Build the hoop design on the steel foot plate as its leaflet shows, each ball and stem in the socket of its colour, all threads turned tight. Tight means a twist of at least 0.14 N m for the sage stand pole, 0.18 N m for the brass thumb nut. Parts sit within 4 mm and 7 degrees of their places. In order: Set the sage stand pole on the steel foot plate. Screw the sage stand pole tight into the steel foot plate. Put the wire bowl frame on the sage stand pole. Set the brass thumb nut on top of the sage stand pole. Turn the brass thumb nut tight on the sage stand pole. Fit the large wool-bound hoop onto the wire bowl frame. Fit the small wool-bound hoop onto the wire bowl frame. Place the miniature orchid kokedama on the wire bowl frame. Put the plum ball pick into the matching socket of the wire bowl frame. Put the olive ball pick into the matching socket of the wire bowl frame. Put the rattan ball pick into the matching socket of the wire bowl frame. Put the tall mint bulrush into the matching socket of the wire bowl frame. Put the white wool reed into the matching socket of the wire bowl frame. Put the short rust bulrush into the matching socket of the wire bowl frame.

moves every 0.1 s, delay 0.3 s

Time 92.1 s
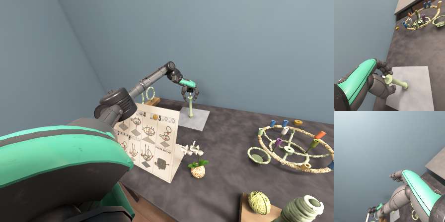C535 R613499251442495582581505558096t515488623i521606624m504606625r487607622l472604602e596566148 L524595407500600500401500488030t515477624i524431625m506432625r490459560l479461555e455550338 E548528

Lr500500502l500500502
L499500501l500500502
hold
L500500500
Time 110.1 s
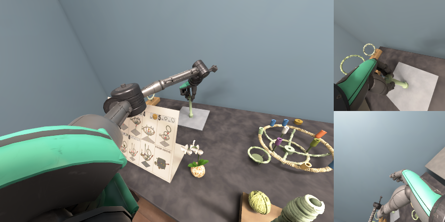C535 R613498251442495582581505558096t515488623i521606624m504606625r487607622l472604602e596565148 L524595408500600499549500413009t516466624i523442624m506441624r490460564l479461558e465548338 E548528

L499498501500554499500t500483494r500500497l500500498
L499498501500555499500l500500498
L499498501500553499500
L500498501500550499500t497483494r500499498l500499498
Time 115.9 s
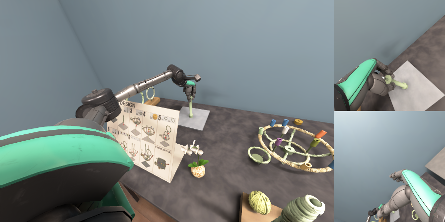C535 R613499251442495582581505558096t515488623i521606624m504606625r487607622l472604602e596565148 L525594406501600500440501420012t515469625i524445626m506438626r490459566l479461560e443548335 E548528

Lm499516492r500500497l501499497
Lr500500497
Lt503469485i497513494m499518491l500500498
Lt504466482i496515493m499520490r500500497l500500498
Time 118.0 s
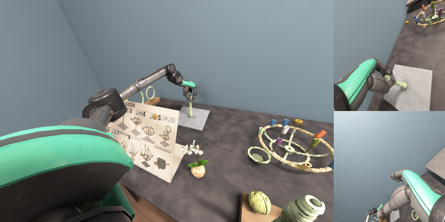C535 R613498251442495582581505558096t515488623i521606624m504606625r487607622l472604602e596565148 L524595406500600501405501469000t523459622i523449624m504441625r490457556l478458551e447549336 E548528

Lt498502499i499499499m500499499
Lt498503500i500498499m500498499
Lt495512501i501488500m500491499r500502503l500501501
Lt492521502i500479501m501484500r500502506l501502505
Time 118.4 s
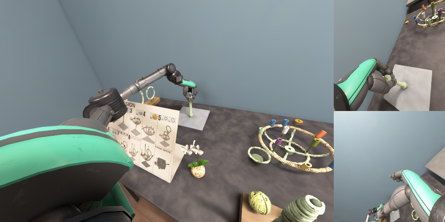C535 R613499251442495582581505558096t515488623i521606624m504606625r487607622l472604602e596565148 L523595406500600500405500469004t525461622i524446624m504438626r490457556l478458551e447549336 E548528

Lt492521501i500476500m502487500r500502506l500501504
Lt495511501i499488501m502495501r500500503l500501503
Li499498500r500500502l501502503
Li499503501r500500502l501502503
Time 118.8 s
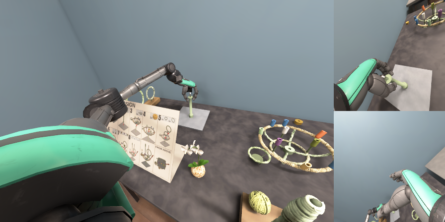C535 R613499251442495582581505558096t515488623i521606624m504606625r487607622l472604602e596565148 L523594406500600500405500469032t519476624i525430625m505426625r490459560l478460554e448549337 E548528

Lt500499500
Lr500500502
Li500501500r500500502l500499501
Lr500500502
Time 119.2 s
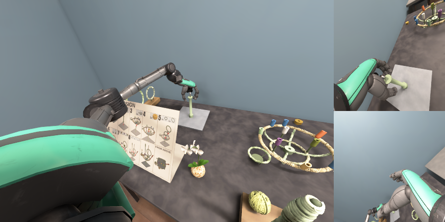C535 R613499251442495582581505558096t515488623i521606624m504606625r487607622l472604602e596565148 L523594406500600500405500469043t515482624i524424625m506425626r490460564l479462558e448549337 E548528

Lm500501499l500499501
L500500500500490500500t500496500i500505500m500506499
L500501501499473500500
L500501502499463501500t500496500i500505500m500504500
L500500502500460500500t499496500
L500500502501459500500t500492498i500504499m500503499r500500499
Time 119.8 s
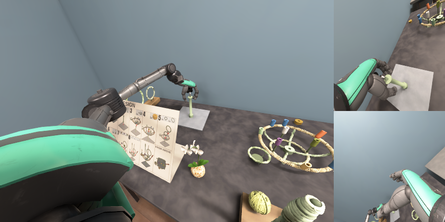C535 R613499251442495582581505558096t515488623i521606624m504606625r487607622l472604602e596565148 L523594406500600500409500459038t516480624i524427625m506428625r490460566l478461559e447548336 E548528

L501500502501459500500t500499500i500501500m500501500r500500501
L501500502500469500500t500495499i500503499m500503499r500500499
L501500501500485500500t501489498i499506499m500506499r500500497l501500498
Lt500501501i500499501m500499501r500500501l501500500
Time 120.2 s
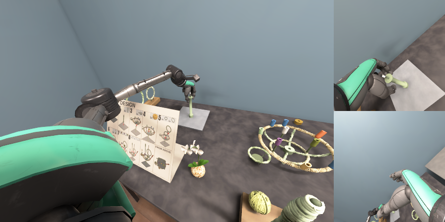C535 R613498251442495582581505558096t515488623i521606624m504606625r487607622l472604602e596565148 L523595407500600500447500415027t515474623i524432625m506432624r490460566l478461559e442547335 E548528

Li500497501r500500501l500500501
Li501497501m500498501
Li500505500m500505500
Li500505500m500505500
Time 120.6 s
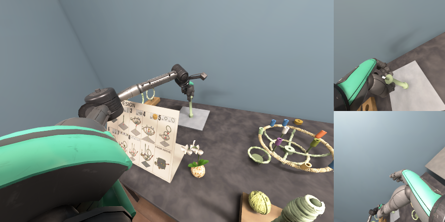C535 R613498251442495582581505558096t515488623i521606624m504606625r487607622l472604602e596565148 L524595408501600500466500406021t515470623i523434625m506434625r490460565l479461558e445548336 E548528

Li500506500m500505500
Li500506500m500505500
Lt500499500m500505500
Li500506500m500505500
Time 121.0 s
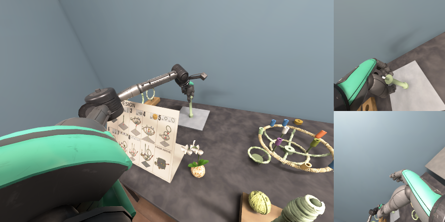C535 R613499251442495582581505558096t515488623i521606624m504606625r487607622l472604602e596565148 L524595408501600500465500406024t515475625i523436626m506436625r490460566l478461560e445548336 E548528

Li500506500m500505500
Li500506500m500505500
Li500501499m500505500
Lt500492498i499505498m500502498l501500499
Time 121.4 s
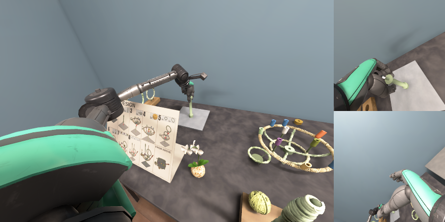C535 R613498251442495582581505558096t515488623i521606624m504606625r487607622l472604602e596565148 L524595408501600500465500406017t515475625i524442626m506442625r490460566l478461560e445548336 E548528

Lt502478494i497511495m499508495r500500498l501500498
Lt504465486i496518492m499515491r500500497l501500497
Lt505461480i495522489m498519488
Li494522489r500500497l501500497
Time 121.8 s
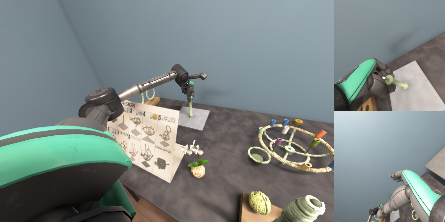C535 R613499251442495582581505558096t515488623i521606624m504606625r487607622l472604602e596565148 L524595408501600500465500406011t515471624i524444626m506445625r490460566l479461559e445548336 E548528

Lt503463481r500500497
L500498499t504467484i494520490m497518489l500500498
Lt502475489i495517492m498514492r500500497l500500498
Lt503473488l500500498
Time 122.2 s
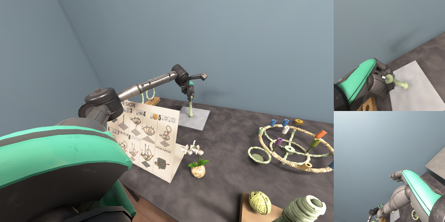C535 R613498251442495582581505558096t515488623i521606624m504606625r487607622l472604602e596565148 L524595408501600501465501406007t516467623i525445625m507445625r490460562l479461556e445548336 E548528

Lt504468485i492517492m499517490r500499497l500499498
Lt505465482i491518491l500499498
L500498501500501500500i490519490m501508495r500499498
L501498501500512500500t505464481i489523489m500510495r500499498l500499499
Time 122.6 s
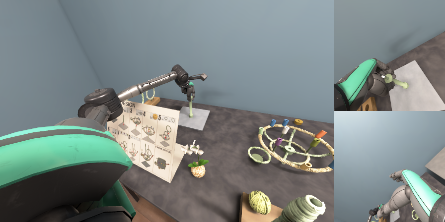C535 R613498251442495582581505558096t515488623i521606624m504606625r487607622l472604602e596565148 L524596407501600500465501406000t515465622i528448624m503452621r490460559l479461554e444548336 E548528

L501498502500527500500l500499499
L502498501499537500500
L502498500499541500500i489531484m499508496r499498499l500499499e503499501
L503498500500532499500t498464481i489532483m499505497
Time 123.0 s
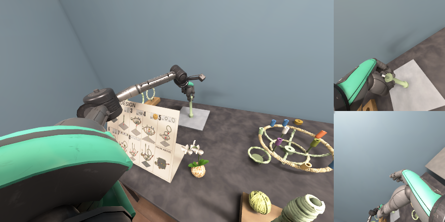C535 R613498251442495582581505558096t515488623i521606624m504606625r487607622l472604602e596565148 L523596407500600500454500411000t518464622i527443626m506453621r490459557l478459552e444548336 E548528

L502497499501516499500
L501497499
hold
L500499500t496465481i490531483
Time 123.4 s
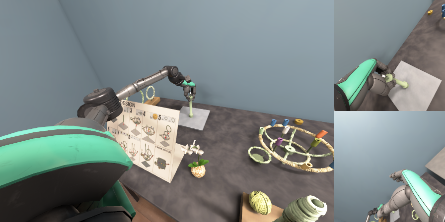C535 R613498251442495582581505558096t515488623i521606624m504606625r487607622l472604602e596565147 L523595407500600499418500442000t522464622i526444626m505457620r490457556l478458551e444547336 E548528

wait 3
Lt495465481i490532483m501503499
Lt497480491i494519492m501502499
Lt500498500i499502500m500501500
Lt500501500i500500499m499499500
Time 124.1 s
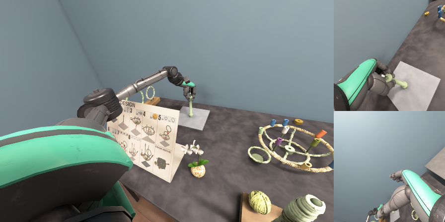C535 R613498251442495582581505558096t515488623i521606624m504606625r487607622l472604602e596565148 L523596407500600500418500443000t521463622i526444626m504456620r490457556l478458551e444548336 E548528

Lt499501500i500500499m499498500
Lt499501499i500499499m499497500
Lt499502500i500498500m499496501
Lt497508501i499490500m498483503r500501502l500501501
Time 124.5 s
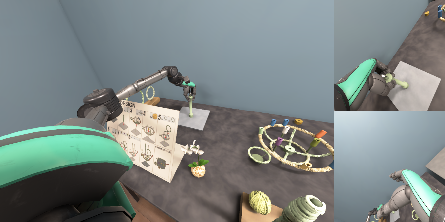C535 R613498251442495582581505558096t515488623i521606624m504606625r487607622l472604602e596565148 L523596407500600500417500444002t522466623i526442627m504456621r490457556l478458551e444548336 E548528

Lt495515501i499486498m499476503r500502506l501502505
L500500499t495516501i499485499m502468502r500501504l500502504
Lt497510501i499491500m502479502r500503505l501502504
Lt498503501m503492502r500502504l501501504
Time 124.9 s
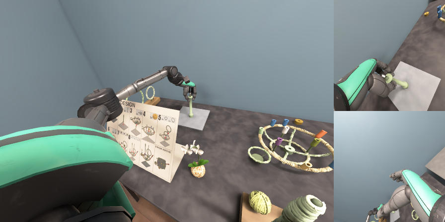C535 R613498251442495582581505558096t515488623i521606624m504606625r487607622l472604602e596565148 L523595407500600500417500444014t520470623i526436626m503446622r490458557l478459551e444548336 E548528

Li499500500m502501501
Ll500499503
Lr500500502l500500502
Lm500501500
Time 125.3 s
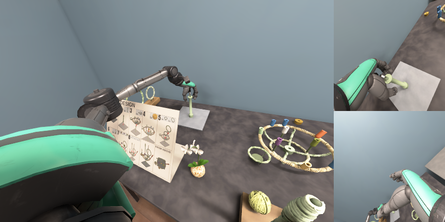C535 R613498251442495582581505558096t515488623i521606624m504606625r487607622l472604602e596565148 L523596407500600500417500444044t516483624i524424626m505422625r490461563l479461557e444548336 E548528

Lr500499501
Lr500499501
hold
L500498500t500502500i500498500m500498500
L501491500
L501483500
L501474500
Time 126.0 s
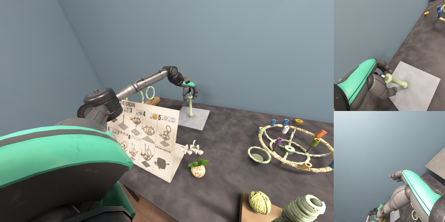C535 R613498251442495582581505558096t515488623i521606624m504606625r487607622l472604602e596565148 L523596407500600500417500444042t515482625i524425625m506425625r490460566l479461560e444548336 E548528

L501469499
L506467495500497500500
L514469488501494501500
L525480478502490501500
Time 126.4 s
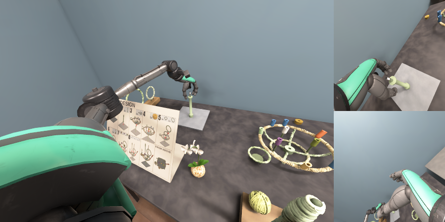C535 R613498251442495582581505558096t515488623i521606624m504606625r487607622l472604602e596565148 L524587407500600500417500444046t515483625i524423625m506423625r490460566l479461560e444546336 E548528

L534493470502486501500
L537501467502485501500
L537502469503485500500e518498504
L533502471503486500500
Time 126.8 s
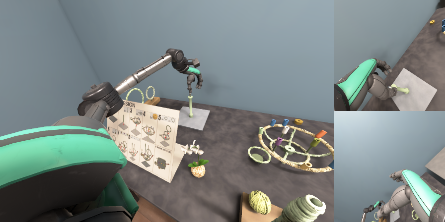C535 R613498251442495582581505558096t515488623i521606624m504606625r487607622l472604602e596565148 L531577401499600502424501435046t515484625i524423625m506423625r490460566l479461560e446543337 E548528

L529501474502487500500
L525501477501489501500
L522500480501491501500
L518500484501493500500
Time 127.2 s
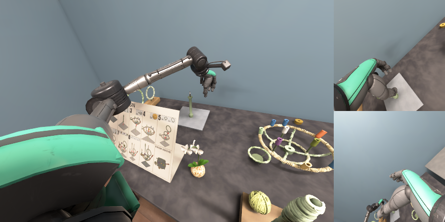C535 R613498251442495582581505558096t515488623i521606624m504606625r487607622l472604602e596565148 L546578388498600505440503420046t515484625i524423625m506423625r490460566l479461560e452543338 E548528

L514501488501494500500
L508501493
hold
hold
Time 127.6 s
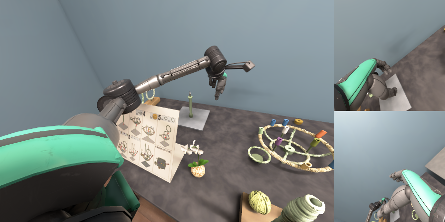C535 R613498251442495582581505558096t515488623i521606624m504606625r487607622l472604602e596565148 L555578381497600507450504413046t515484625i524423625m506423625r490460566l479461560e461544339 E548528

hold
hold
hold
L499499501
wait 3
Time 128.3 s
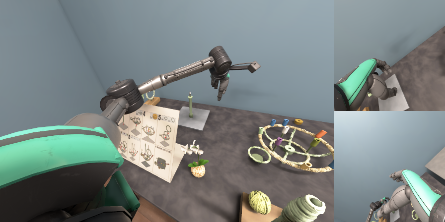C535 R613498251442495582581505558096t515488623i521606624m504606625r487607622l472604602e596565148 L557578379497600507452504412046t515484625i524423625m506423625r490460566l479461560e463544339 E548528

B501497500
B503486500
B507471501
B510458501
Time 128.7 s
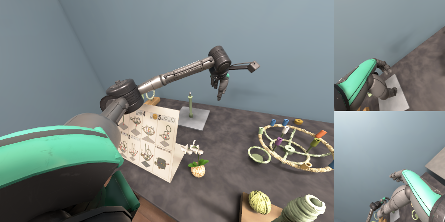C535 R613498251442495582581505558096t515488623i521606624m504606625r487607622l472604602e596565148 L556578380497600507452504412046t515484625i524423625m506423625r490460566l479461560e463544339 E548528

B513450501
B513447501
B512450501
B510459500
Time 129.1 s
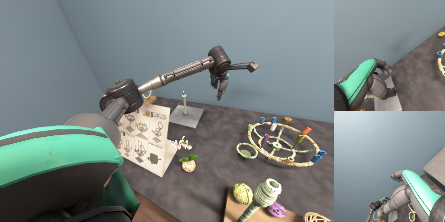C535 R613498251442495582581505558096t515488623i521606624m504606625r487607622l472604602e594565149 L556578380497600507452504412046t515484625i524423625m506423625r490460566l479461560e461544340 E548528

B507472500
B503487500
hold
hold
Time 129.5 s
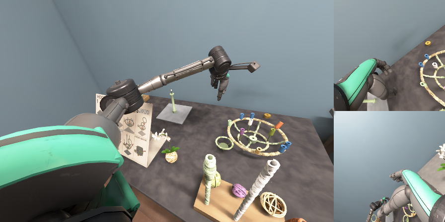C535 R613499251442495582581505558096t515488623i521606624m504606625r487607622l472604602e594565149 L556578380496600507452505412046t515484625i524423625m506423625r490460566l479461560e461544340 E548528

hold
hold
hold
hold
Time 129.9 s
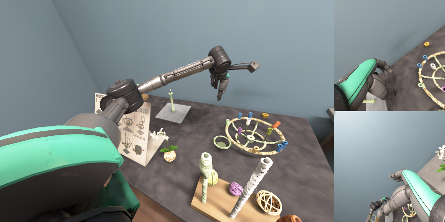C535 R613498251442496582581505558096t515488623i521606624m504606625r487607622l472604602e597565147 L556578380497600507452504412046t515484625i524423625m506423625r490460566l479461560e464544338 E548528

hold
L505504495500497500500
L513508488501494500500
L521512481502492501500
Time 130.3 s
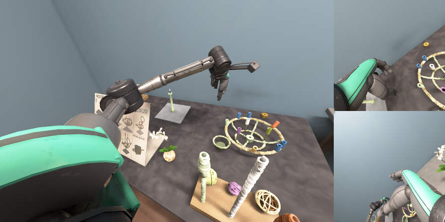C535 R613498251442495582581505558096t515488623i521606624m504606625r487607622l472604602e596565148 L556578380497600507452504412046t515484625i524423625m506423625r490460566l479461560e463544339 E548528

L525515477502489501500
L530519473502486501500
L534522470503485501500
L536523468503484501500e550507484
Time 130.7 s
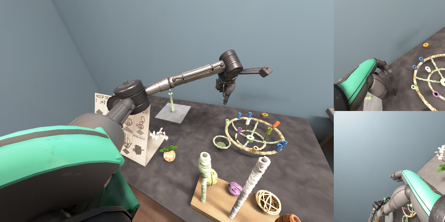C535 R613498251442495582581505558096t515488623i521606624m504606625r487607622l472604602e596565148 L563582374495600508460506408046t515484625i524423625m506423625r490460566l479461560e469545338 E548528

L535523468503485500500e550506480
L530522473503487500500
L524524478502489501500
L517524484502492501500
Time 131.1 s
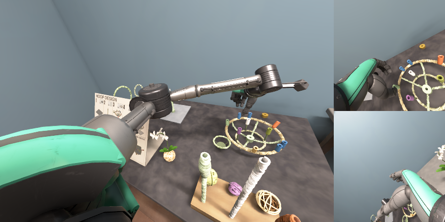C535 R613498251442495582581505558096t515488623i521606624m504606625r487607622l472604602e596565148 L577592362492599510482509402046t515484625i524423625m506423625r490460566l479461560e488549334 E548528

L511522489501495500500
L505519495
L502514498500499500500
L501508499
